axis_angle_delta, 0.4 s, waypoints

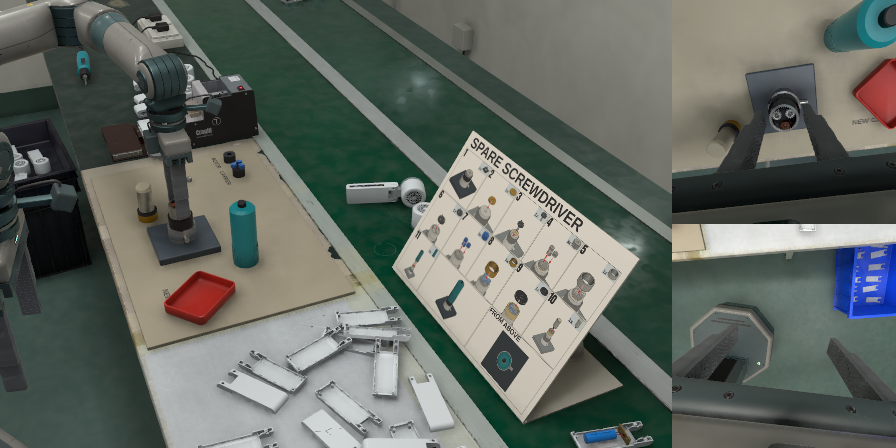R 408 -309 236, 0 0 -100, 0 -100 0, 128. L 597 195 100, 0 0 -100, 22 -98 0, 54. Base. Camera 651 -1083 897, 16 81 -56, 98 -19 0

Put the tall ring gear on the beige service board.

right position: 0.0 0.0 0.0; rotation: -0.93 -0.36 0.01 0.1
left position: 0.0 0.0 -0.1
base: 0.0 0.0 0.0
